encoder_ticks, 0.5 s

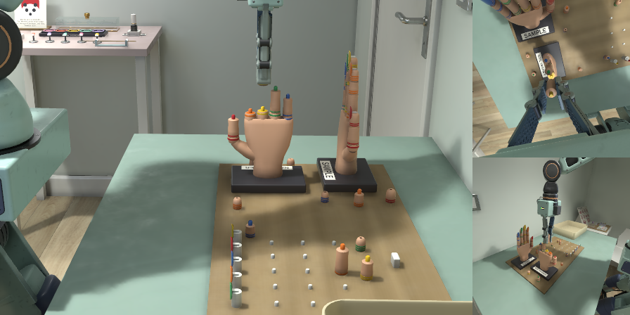R joints -35 26 7 94 -4 60 39, 418 327 233, 0 0 -100, 7 -100 0, 18. Torso joints 354. Base. Camera 456 -952 546, -6 93 -35, 100 7 0
1648,2343,2124,3119,2007,2734,2489,18,354,0,0,2048

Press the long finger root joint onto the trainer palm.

1648,2359,2123,3138,2006,2698,2490,0,354,0,0,2048
